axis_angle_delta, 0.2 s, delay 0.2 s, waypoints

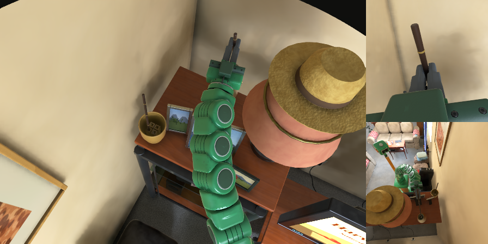R 485 -643 519, 17 -97 18, -99 -16 7, 8. Camera 401 -91 1193, 14 -37 -92, -89 -45 4

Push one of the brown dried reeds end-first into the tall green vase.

position: -0.1 -0.5 -0.5; gripper: 0.6
